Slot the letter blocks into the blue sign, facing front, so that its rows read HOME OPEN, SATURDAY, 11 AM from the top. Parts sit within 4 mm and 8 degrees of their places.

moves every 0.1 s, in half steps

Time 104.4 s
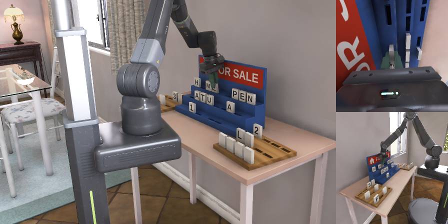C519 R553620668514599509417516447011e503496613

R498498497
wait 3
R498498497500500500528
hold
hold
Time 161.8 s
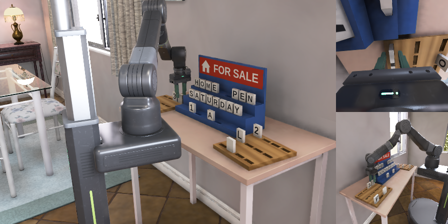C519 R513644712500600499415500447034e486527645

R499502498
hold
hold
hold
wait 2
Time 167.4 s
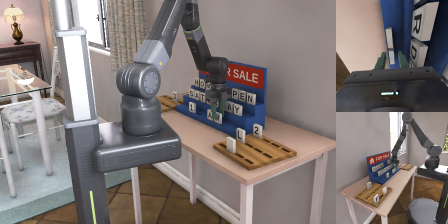C519 R552644624500600500585500553034e518500609

R498478497
R499458494
R504456472
R507462446502502499500
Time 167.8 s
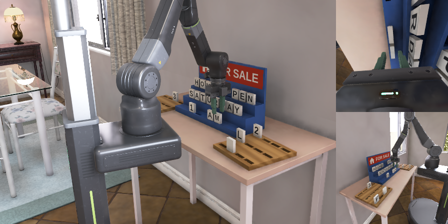C519 R552637622500600500585500553034e515495603

R508472419502504499500
R507480399500504500500
R508488384500504500500
R504494375500506500500
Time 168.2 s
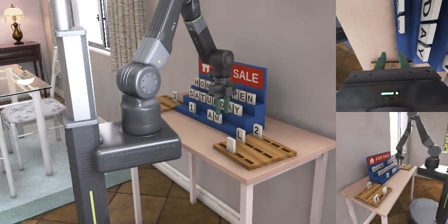C519 R554632601500600501586499551034e517489590

R504500370499506498500
R504504370497504499500
R502506376498504501500
R502506386498504501500
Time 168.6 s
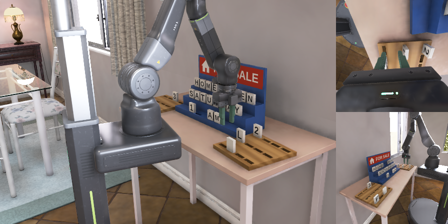C519 R554633576500600501588500547034e523487576

R502508405497504499500
R500508425499504498500
R499504453
R501500478
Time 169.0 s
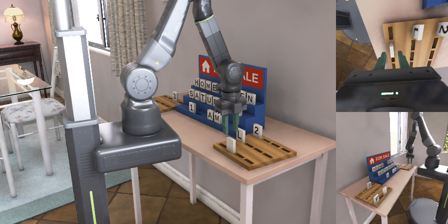C519 R554634556500600501589499545034e528487566

hold
hold
hold
hold
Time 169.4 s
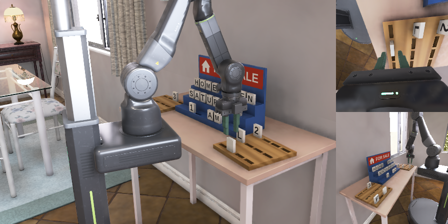C519 R554634556500600500589500545034e528488565

hold
R497500502
hold
R498500501
hold
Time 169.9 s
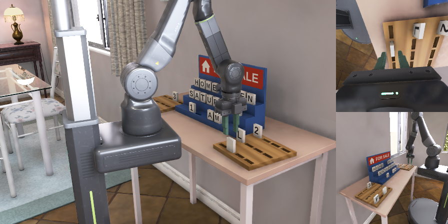C519 R554635556500600500589500545034e528488566

hold
R500518500
R502536499
R502542499
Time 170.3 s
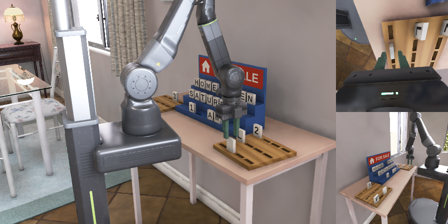C519 R555640556500600500589500545034e533491567

R500538500500500500466
R498526501
R498512501
R497504499
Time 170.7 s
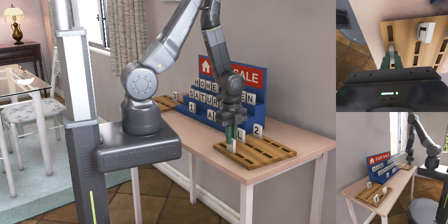C519 R555645556500600500589500545011e539496569

hold
hold
R500484500
R500464500
R497450499
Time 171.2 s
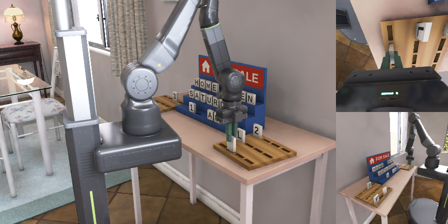C519 R555641556500600500589500545011e535493568

R495444503500504500500
R492446521500522500500
R488454541500544500500
R483462563500564500500
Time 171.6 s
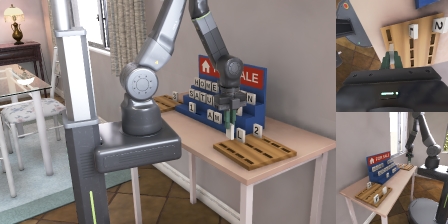C519 R554630561501600500596499529011e522484567

R477468580500580500500
R476474593500590500500
R474480601501594502500
R473484607503594501500
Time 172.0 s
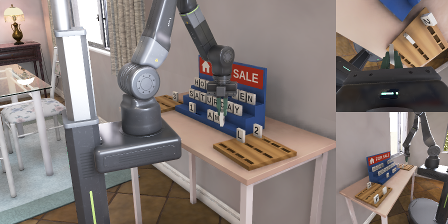C519 R549624581500600499593499464011e511481576

R473488611502592499500
R471494615503592501500
R468498619503596501500
R469500621503598501500
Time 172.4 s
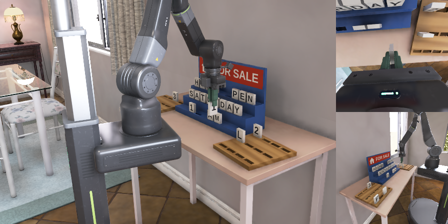C519 R543622603501600499555499416011e503482587

R469502623503600501500
R470508622503600501500
R471510620503600501500
R474512609503598501500
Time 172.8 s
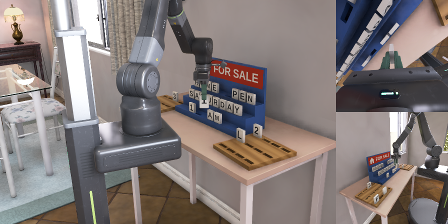C519 R537623630501600499483499402011e499487600

R476516598500594500500
R481516583501582502500
R485514566503566501500
R490510541502546499500
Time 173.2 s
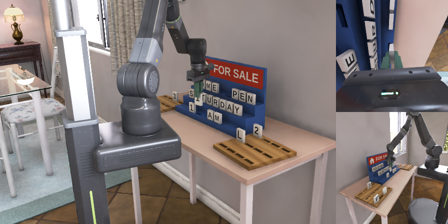C519 R532626650500600499426499433011e497493611

R496504519502524499500
R497500507502510499500
hold
hold
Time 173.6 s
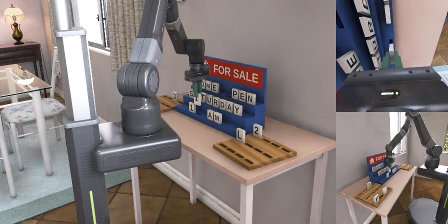C519 R531628655500600500415500447011e497494613

hold
hold
hold
R501498494
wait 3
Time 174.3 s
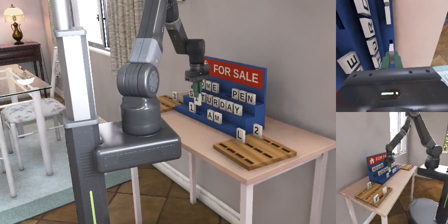C519 R531628655500600500415500447011e497494613

R504514495
R507528493501498502500
R506538494
R501540497500500500500
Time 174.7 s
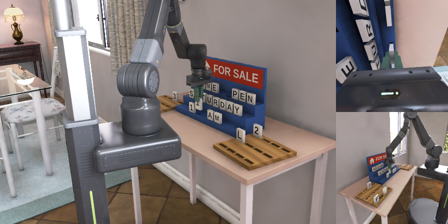C519 R533634654500600500416500446011e499497616

R499536498
R499530498
R501526497
R501522497
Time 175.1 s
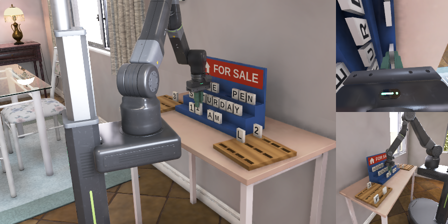C519 R532640654500600500416500446011e501501620

R501522497
R500526496
R501522494
hold
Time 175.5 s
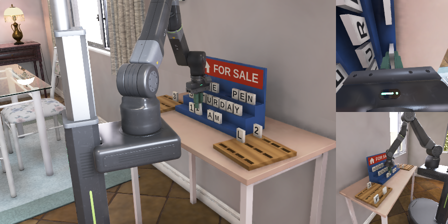C519 R532641655500600500416500446011e501502621

hold
R502492492
R499468491
R497440495
R496430498
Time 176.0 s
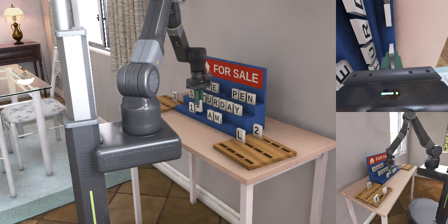C519 R532635654500600500416500446011e499498617

R498450497
R499478498
R499494498
hold
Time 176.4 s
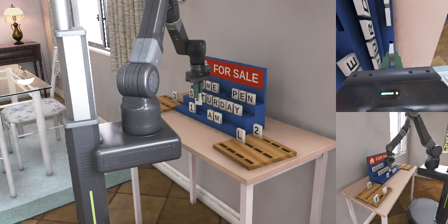C519 R532628654500600500416500446011e498494613

hold
R499498503509500506500
R499502506517502513500
R501514502514502508500
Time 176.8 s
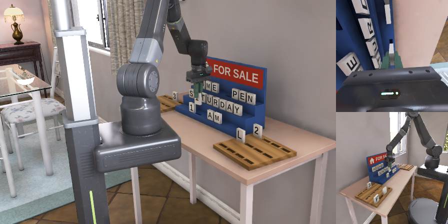C519 R532629654495600506415499447011e499494611

R502528499
R500538500
R502542499
R501538497
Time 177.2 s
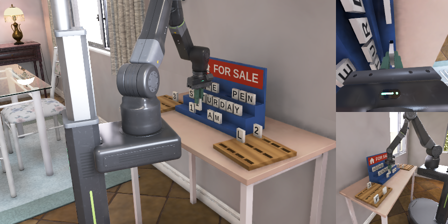C519 R532635655495600508415500447011e502498616

R500530496501500502500
R499524498
R499520498
R499516498
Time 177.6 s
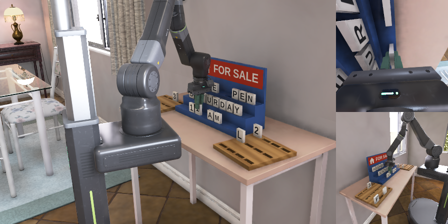C519 R532642655494599509415499447011e504502620

R499512498
hold
R499500498
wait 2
R499498498500500500523
hold
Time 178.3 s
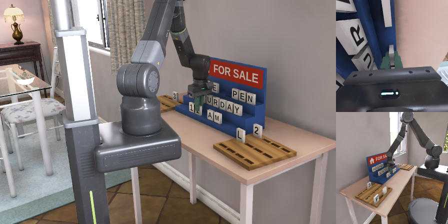C519 R532645655494599509415499447011e505503621

hold
hold
hold
hold
